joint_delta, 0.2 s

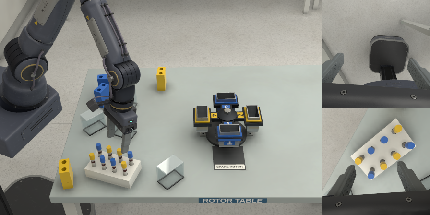R joints 33 22 -70 113 18 44 100, 15 -535 139, -19 10 -98, 47 88 0, 71. L joints -20 15 -4 90 -18 82 19, 434 186 362, 0 0 -100, 0 -100 0, 110. Torso joints 563. Base. Camera -719 -1106 1015, 67 38 -64, 45 -89 -5

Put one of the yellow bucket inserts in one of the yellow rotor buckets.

R516495464563505475521500 B500500500
